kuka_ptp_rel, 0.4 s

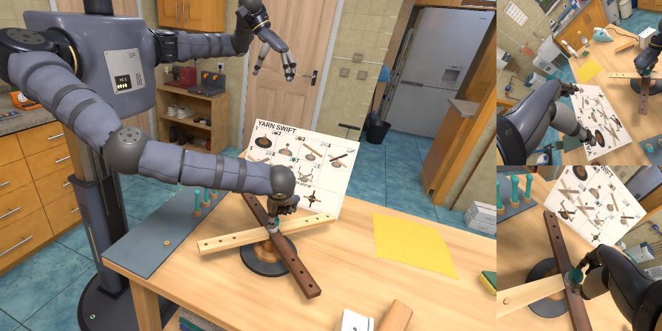R joints 67 10 -76 42 103 -65 -72, 627 -16 139, 0 0 -100, -3 100 0, 16, tips 15 24 124, 16 67 125, 6 43 73, -10 40 65, -22 39 58. L joints 89 64 -57 122 76 -97 53, 477 264 478, 0 0 -100, -100 0 0, 96, tips 15 12 123, 21 -106 124, 4 -106 125, -13 -107 122, -28 -104 102. Torso joints 883. Base. Camera 752 -606 648, -31 81 -50, 91 40 8

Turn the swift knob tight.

R: PTP_REL {A1 0.76, A2 9.43, A3 -9.53, A4 22.37, A5 -20.61, A6 19.94, A7 52.64}
R: GRIP(0.0)
R: SET_thumb({thumb_x 0.4, thumb_y 6.3, thumb_z -1.5})
R: SET_index({index_x -0.1, index_y -6.1, index_z -1.5})
R: SET_middle({middle_x 0.1, middle_y 0.1, middle_z -2.4})
R: SET_ring({ring_x 0.1, ring_y -0.1, ring_z -2.3})
R: SET_little({little_x 0.9, little_y 1.1, little_z -1.4})
L: PTP_REL {A1 -0.24, A2 0.37, A3 0.03, A4 -0.03, A5 0.01, A6 0.35, A7 -0.28}
